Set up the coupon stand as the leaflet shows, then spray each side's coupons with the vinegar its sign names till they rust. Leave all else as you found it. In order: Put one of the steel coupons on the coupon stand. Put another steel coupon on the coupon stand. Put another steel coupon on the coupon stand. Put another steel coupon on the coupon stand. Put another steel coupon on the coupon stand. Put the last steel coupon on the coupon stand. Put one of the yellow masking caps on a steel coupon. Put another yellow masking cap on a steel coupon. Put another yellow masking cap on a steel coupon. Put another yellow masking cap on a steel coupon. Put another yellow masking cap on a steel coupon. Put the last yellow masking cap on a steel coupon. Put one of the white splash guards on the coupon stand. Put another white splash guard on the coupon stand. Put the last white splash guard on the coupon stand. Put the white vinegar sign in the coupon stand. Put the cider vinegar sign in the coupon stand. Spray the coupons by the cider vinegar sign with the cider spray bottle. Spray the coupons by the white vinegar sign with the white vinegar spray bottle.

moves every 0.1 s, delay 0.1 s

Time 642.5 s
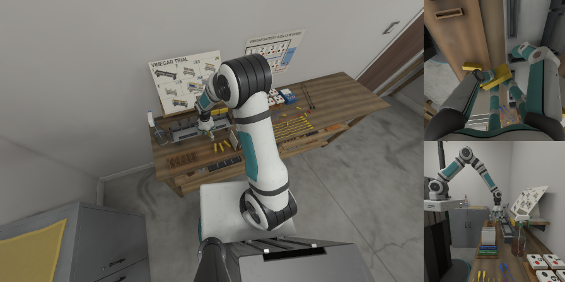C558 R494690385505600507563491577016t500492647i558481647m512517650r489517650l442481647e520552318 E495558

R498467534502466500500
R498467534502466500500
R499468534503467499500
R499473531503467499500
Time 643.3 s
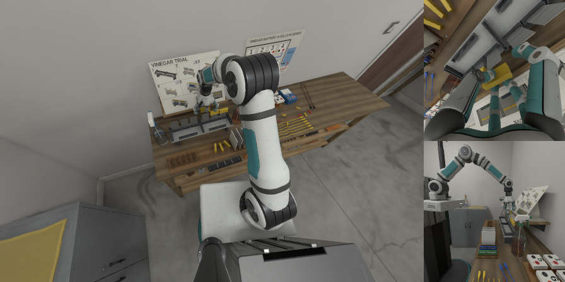C558 R491668411495599514476485596016t500492647i558481647m512517650r489517650l442481647e524552320 E495558

R501503499501497500500
R501501499
hold
R501499499500500500500
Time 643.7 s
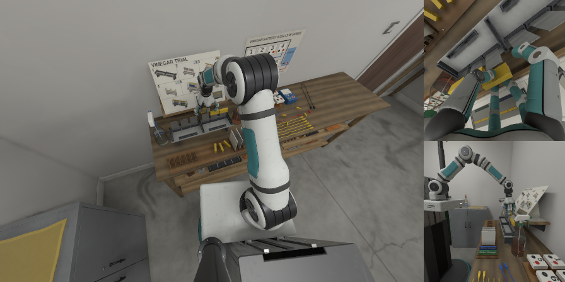C558 R491670412494599515468484593016t500492647i558481647m512517650r489517650l442481647e524553321 E495558

hold
hold
R502502497503499501500
R502506496506499501500
R502508496506499501500
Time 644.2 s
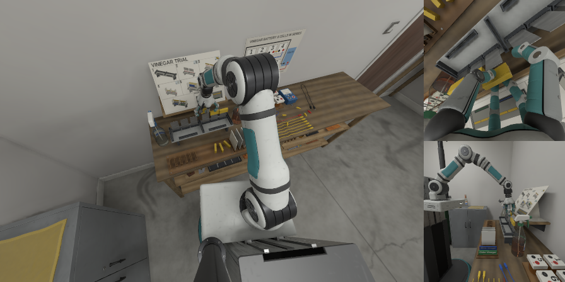C558 R492671411494598517467481593016t500492647i558481647m512517650r489517650l442481647e524553320 E495558

R501510498
R501512499501500500500
R501514500
R501513499
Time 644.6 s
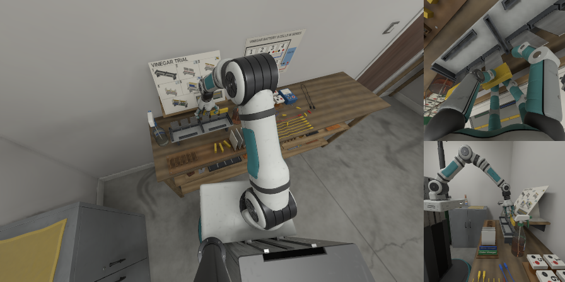C558 R492676411493597521467478592016t500492647i558481647m512517650r489517650l442481647e524553321 E495558

R502510499
R502506499
hold
R501500499
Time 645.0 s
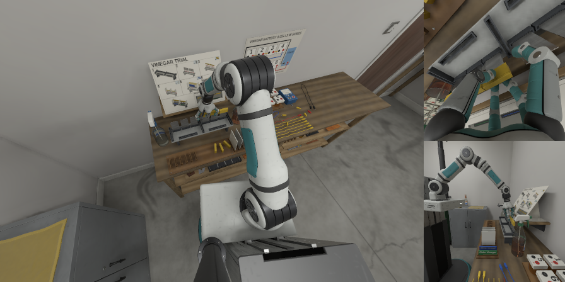C558 R492680411494597521467478592016t500492647i558481647m512517650r489517650l442481647e523555323 E495558

hold
hold
hold
hold
hold
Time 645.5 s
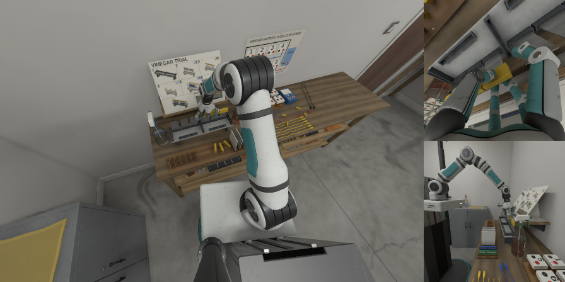C558 R492680411493597521467478592016t500492647i558481647m512517650r489517650l442481647e523555323 E495558

Rt500496500m502502500r497501500
Rm503501500r496501500
Rr495500500
Rt500496500m503502500r497501500
Rt500496500r499503500
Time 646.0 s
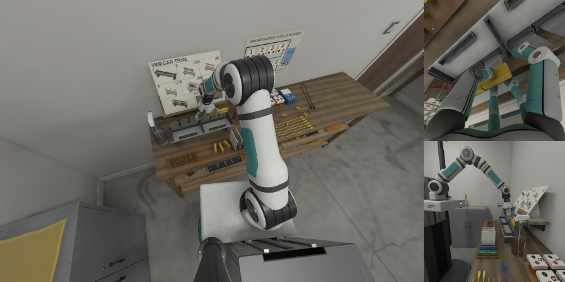C558 R492680411493597521467478592022t500488647i558481647m514518650r485517650l442481647e523555323 E495558

Rt500496500m501503500
Rt500496500r500503500
Rt500496500
Rm500501499
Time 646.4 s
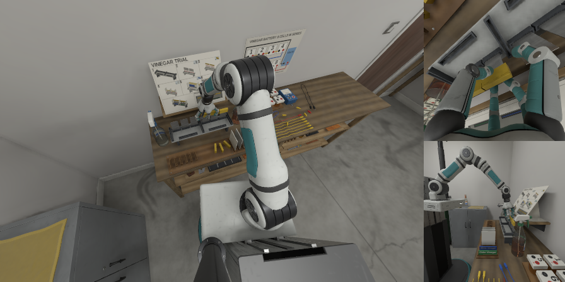C558 R492680411493597521467478592029t500483647i558481647m515521650r485520650l442481647e523555323 E495558

Rt500497499m500500499r500500499
Rr500500499
Rt500499500m499499499
R501497499m498497497r502498497
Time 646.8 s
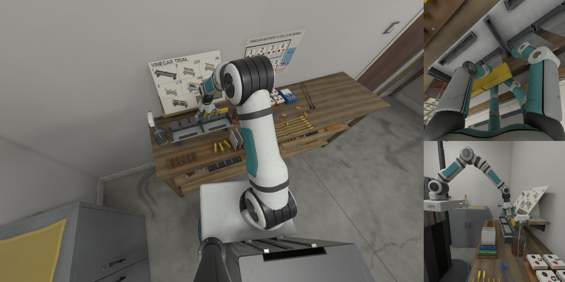C558 R492680411493597521467478592031t500480646i558481647m515521649r485521649l442481647e523555323 E495558

R501489499
R501480499500502500500
R502472496499510500500
R503471491497520500500
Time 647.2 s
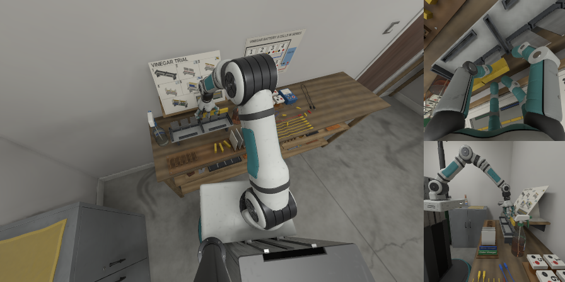C558 R492675411494598521470478593027t500480647i558481647m513518646r487518646l442481647e524553321 E495558

R507487478497527499500
R511506465497531499500
R514516458498533499500
R515517457498534499500
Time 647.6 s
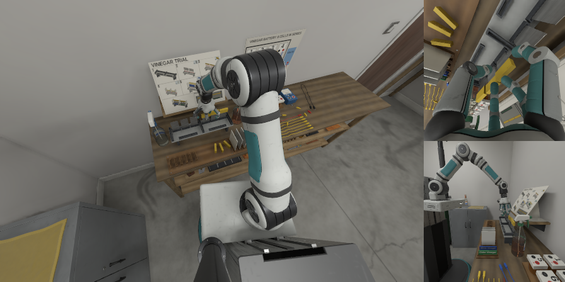C558 R495672400503598518509482598027t500480647i558481647m513518646r487518646l442481647e524548315 E495558

R514518456499533498500
R514518457499533498500
R514518457500533497500
R514518458502533497500
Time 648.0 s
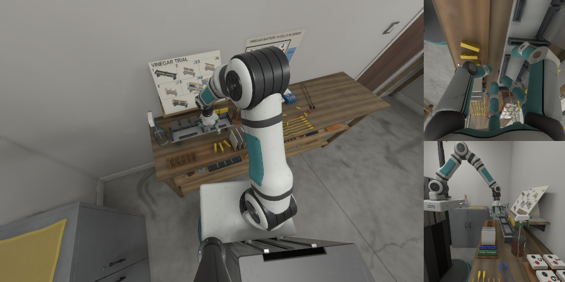C558 R501680382513598512554482582027t500480647i558481647m513518646r487518646l442481647e523545310 E495558

R513521463503533496500
R511524468503533496500
R508528477503531496500
R506530484503529496500
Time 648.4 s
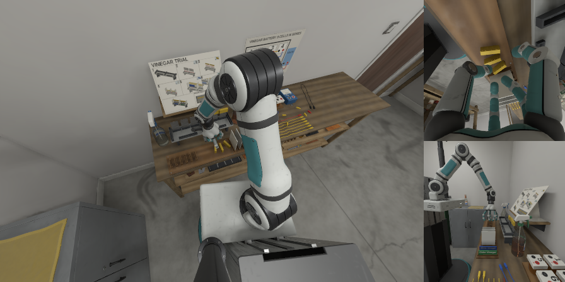C558 R506690367524597508585475547027t500480647i558481647m513518646r487518646l442481647e520546310 E495558

R504532491504526496500
R502531495504524496500
R500526497504519497500
R500519498503513498500
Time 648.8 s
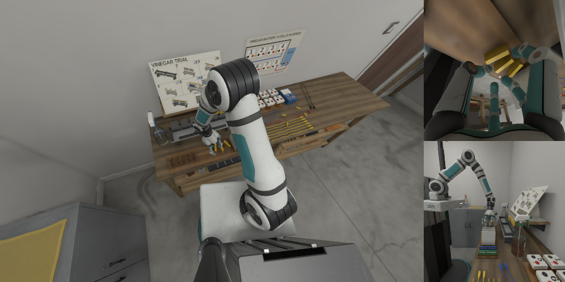C558 R507703364532595502594468512027t500480647i558481647m513518646r487518646l442481647e514554318 E495558

R501510499502508499500
R502504500
hold
hold
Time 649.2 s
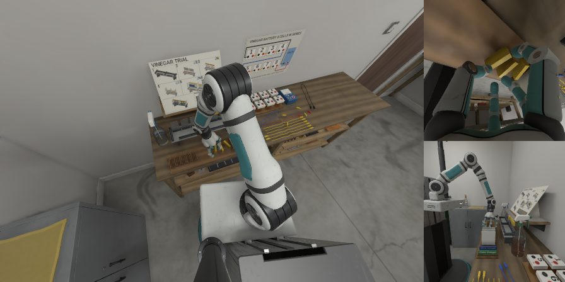C558 R507708363534594501594466502027t500480647i558481647m513518646r487518646l442481647e511559321 E495558

hold
R501505499500501501500
R501512499500502501500
R501517500
R501517500
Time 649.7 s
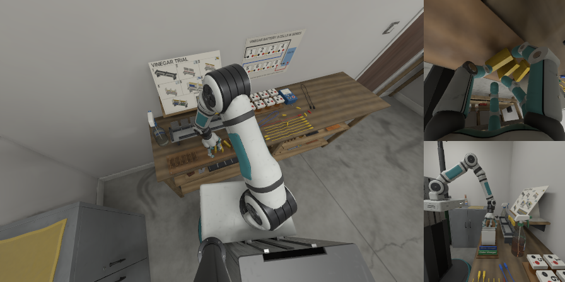C558 R507710364533594500594467500027t500480647i558481647m513518646r487518646l442481647e510561323 E495558

R501516499
R501513499
R501507499
hold
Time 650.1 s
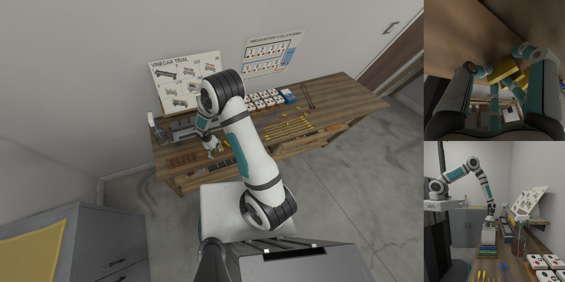C558 R507718364533594500594467500027t500480647i558481647m513518646r487518646l442481647e508566326 E495558

hold
Rt500504500m498498500r502498500
hold
Rt500504500m498498500
Rt500504500m498498500r501497500
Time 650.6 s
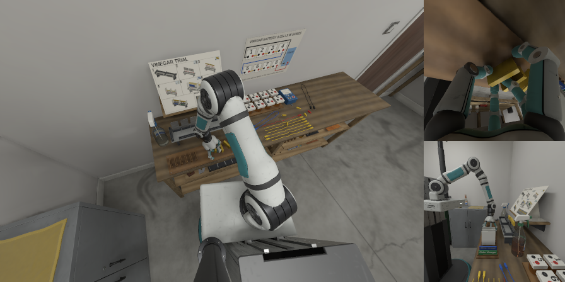C558 R507718364533594500594467500023t500483647i558481647m512517646r488517646l442481647e508566326 E495558

Rt500504500m498498500r501497500
Rt500504500m499498500
Rt500505499m499497500r502498500
Rt500505499r502498500
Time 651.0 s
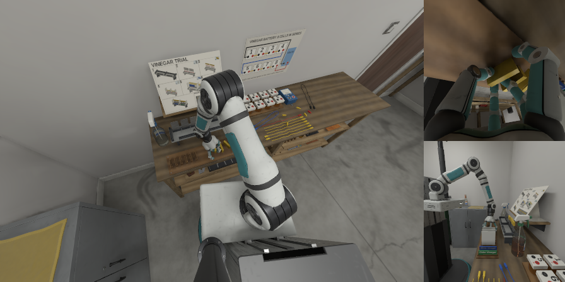C558 R507718364533594500594467500018t500487648i558481647m511515647r489515647l442481647e508566326 E495558

Rt500505499
Rt500505499m499497500
Rt500505499m500497500r501497500
Rt500507498r500497500
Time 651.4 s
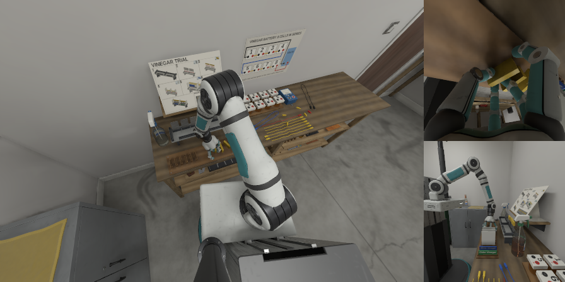C558 R507718364533594500594467500017t500488648i558481647m511515648r490516648l442481647e508566326 E495558

Rt500509495
hold
R501498499
R501490499500499501500
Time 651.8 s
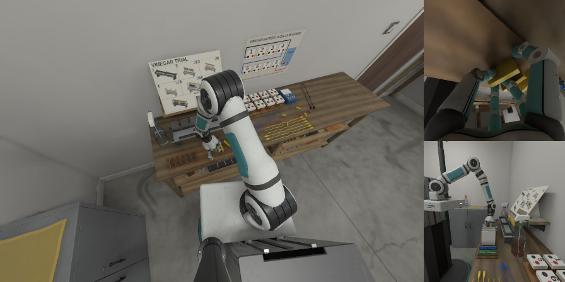C558 R507718364533594500594467500016t500490648i558481647m511516649r489517649l442481647e508566326 E495558

R500480500499495501500
R496470505497485503500
R492464511495475504500
R486463520495469505500
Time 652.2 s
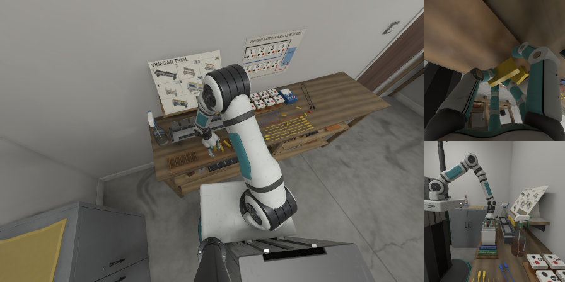C558 R506709365530595502594470516016t500490648i558481647m511516649r489517649l442481647e511561323 E495558

R481466527495467505500
R478467530495466505500
R478467530495466505500
R479467530496466504500
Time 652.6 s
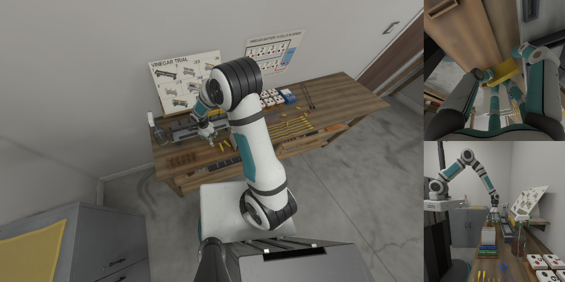C558 R497694377520598507577480560016t500490648i558481647m511516649r489517649l442481647e515553317 E495558

R479467530496466504500
R479467529498466504500
R479467529500466503500
R478467529501465503500
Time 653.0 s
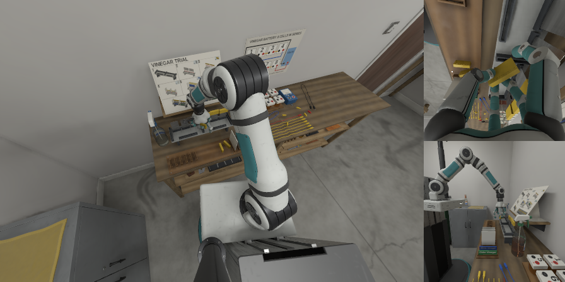C558 R487681390510599511539486591016t500490647i558481647m511516649r489517649l442481647e517551316 E495558

R478468529501465503500
R480472528501466503500
R484478524501468502500
R490491515502475502500
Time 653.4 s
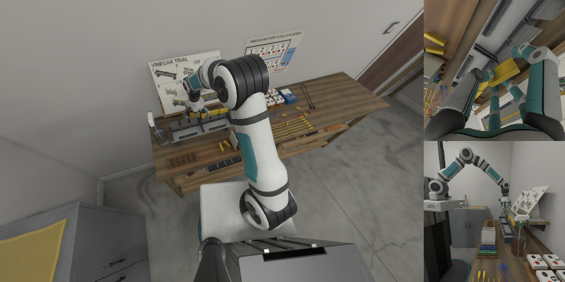C558 R478668403500599514491486599016t500490647i558481647m511516649r489517649l442481647e517552316 E495558

R496503506502484501500
R500507501501491501500
hold
R501500499
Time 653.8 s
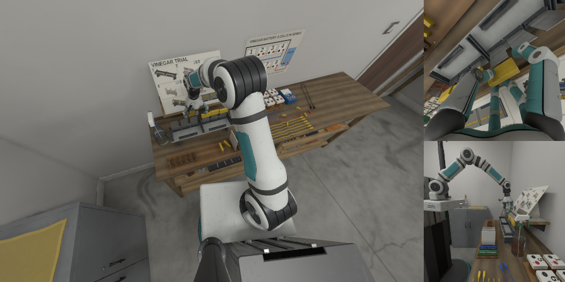C558 R475669406495599515470484594016t500490647i558481647m511516649r489517649l442481647e517553318 E495558

hold
hold
hold
R502502498506499502500
R502506497511499505500
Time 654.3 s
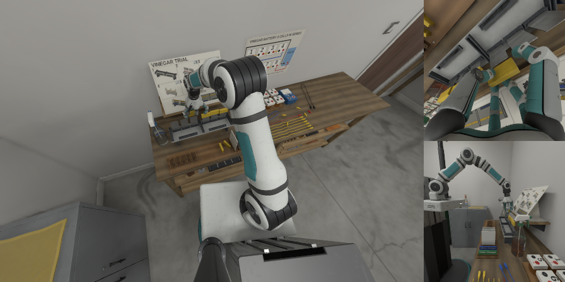C558 R475669406495599515470484594016t500490647i558481647m511516649r489517649l442481647e517553318 E495558

R502509495510499505500
R501511496508500504500
R501514498
R501514499
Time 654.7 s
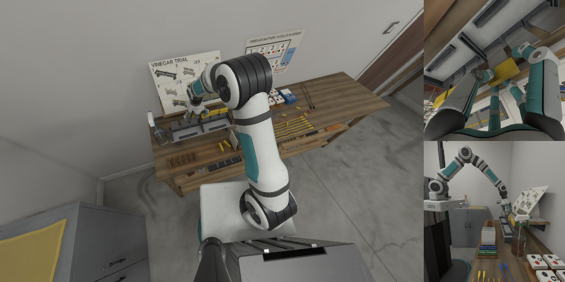C558 R475674405488595529471468590016t500490647i558481647m511516649r489517649l442481647e518550316 E495558

R502514499
R501512499
R501507499
R501503499
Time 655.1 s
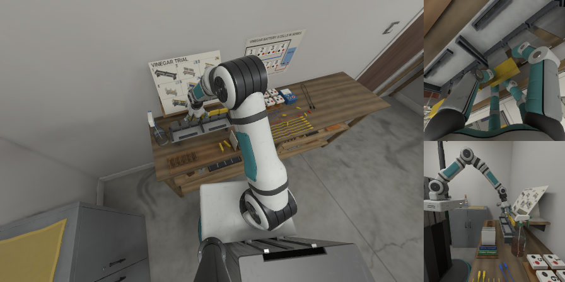C558 R475680405488595530471468590016t500490647i558481647m511516649r489517649l442481647e517553318 E495558

hold
hold
hold
Rt500496500m503501500r497501500
Rr496500500
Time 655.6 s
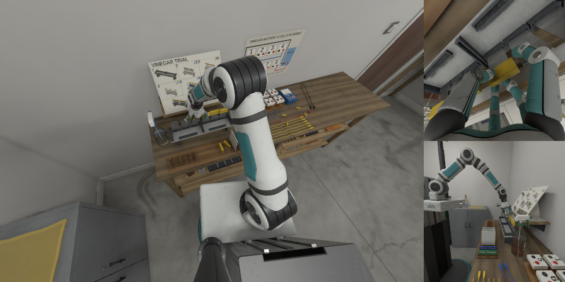C558 R475680405488595530471468590017t500490647i558481647m511516649r489517649l442481647e517553318 E495558

Rt500496500m504501500r495500500
Rt500496500m502502500r497501500
Rt500496500m501503500r499503500
Rt500496500r500504500
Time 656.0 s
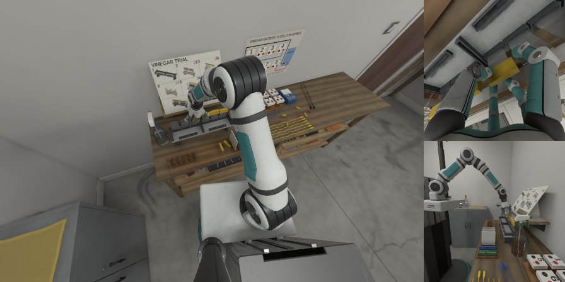C558 R475680405488595530471468590024t500485647i558481647m514518649r485517649l442481647e517553318 E495558

Rt500497499m500501499r501502499
Rt500497499
Rm499499499r501499499
Rm499499499r501499499
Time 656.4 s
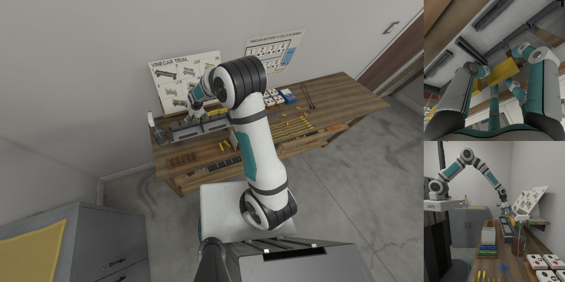C558 R475680405488595530471468590028t500481646i558481647m514519648r486519648l442481647e517553318 E495558

Rr501499499
hold
R501497499
R501489499
R502480498500498499500
R505473496499490497500
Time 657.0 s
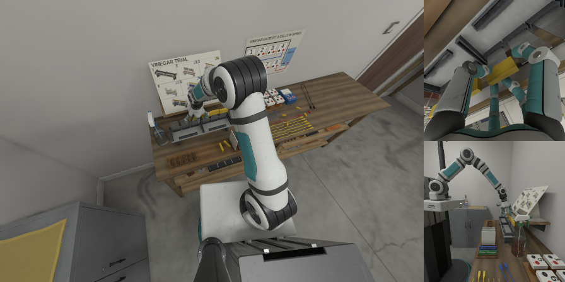C558 R475679405488595530471468590027t500480646i558481647m513518647r487518647l442481647e518553317 E495558

R510473492499482494500
R521491483498476492500
R531511474497472492500
R536521470496470492500
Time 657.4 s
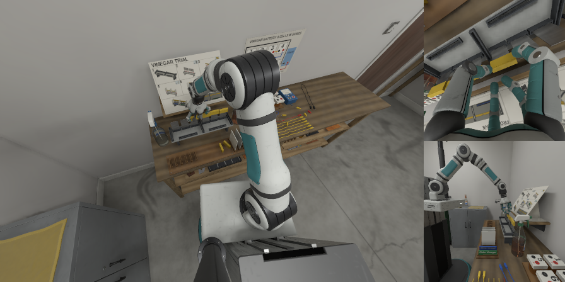C558 R480671402489596525448473581027t500480646i558481647m513518647r487518647l442481647e521548313 E495558

R537522469496470492500
R537522469496471492500
R537522469497471492500
R537523469497470492500
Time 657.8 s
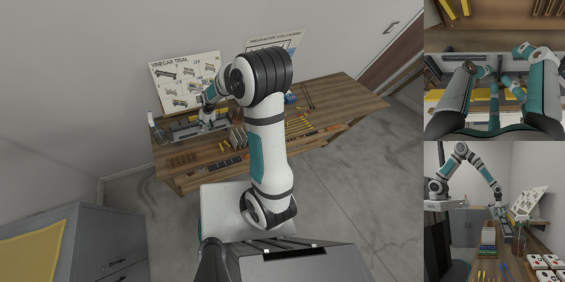C558 R495680388492598515416485552027t500480646i558481647m513518647r487518647l442481647e526546312 E495558

R536523469496470492500
R535524470496470492500
R533526472496470492500
R525529479496472494500
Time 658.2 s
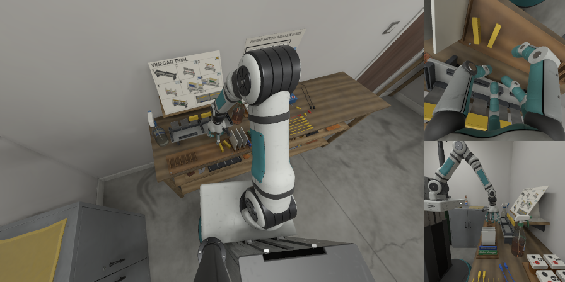C558 R510691375498600508401497511027t500480646i558481647m513518647r487518647l442481647e529545313 E495558

R516530486496476495500
R508526493497482496500
R503519497498487497500
R501511498499492499500
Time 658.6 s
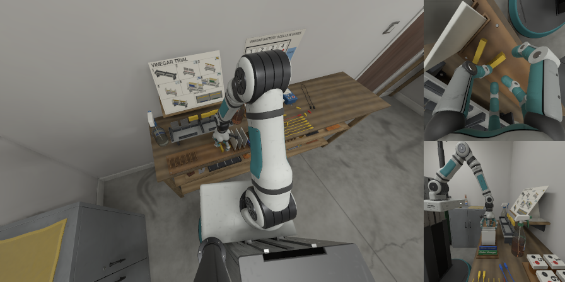C558 R517703369504600502403504475027t500480646i558481647m513518647r487518647l442481647e528551320 E495558

R501504499
R502501499
R502499499500500500500
R501499499
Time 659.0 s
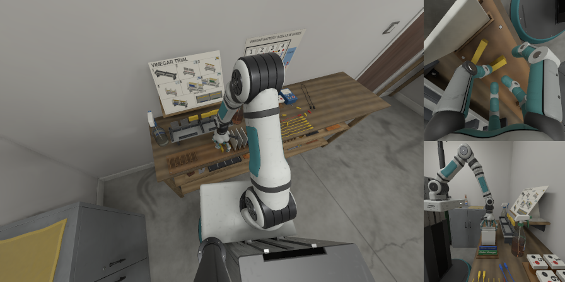C558 R518706369504600502405505468027t500480646i558481647m513518647r487518647l442481647e528553323 E495558

hold
hold
hold
R501505499
R501512499
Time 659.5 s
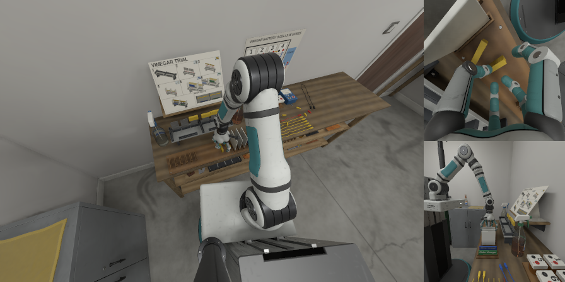C558 R517707369505600502405505468027t500480646i558481647m513518647r487518647l442481647e528553323 E495558

R500516500
R500517500
R501515500500500500500
R501512499
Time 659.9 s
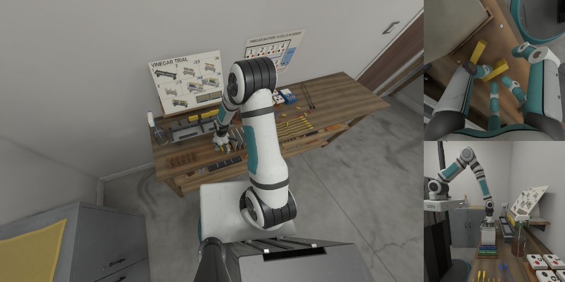C558 R517714369505600501405505468027t500480646i558481647m513518647r487518647l442481647e526558327 E495558

R501506499
R501501499
hold
hold
Rt500504500m498498500r502498500
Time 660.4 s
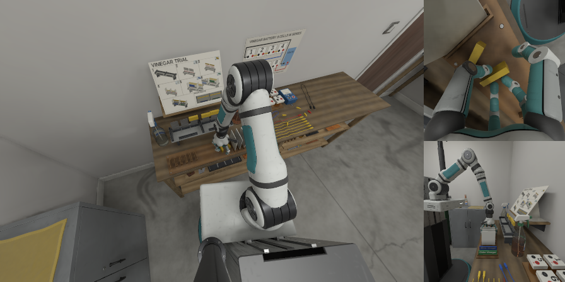C558 R517716369505600501405505468027t500480646i558481647m513518647r487518647l442481647e526560329 E495558

hold
Rt500505500m498498500r502498500
Rt500505500m498498500r501498500
Rt500505500m498498500r501497500
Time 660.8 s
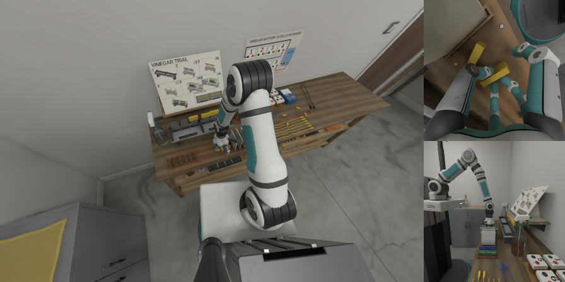C558 R517716369505600501405505468021t500484647i558481647m512516647r488516647l442481647e526560329 E495558

Rt500505500m499498500r501498500
Rt500505499m499497500r502498500
Rt500505499r502498500
Rt500505499
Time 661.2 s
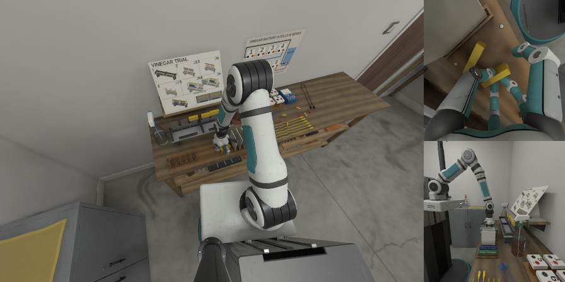C558 R517716369505600501405505468016t500489647i558481647m511515648r489515648l442481647e526560329 E495558

Rt500505499m499497500r501497500
Rt500505499m500497500
Rt500507497r500497500
R501501499t500510495r500496500
R501503499
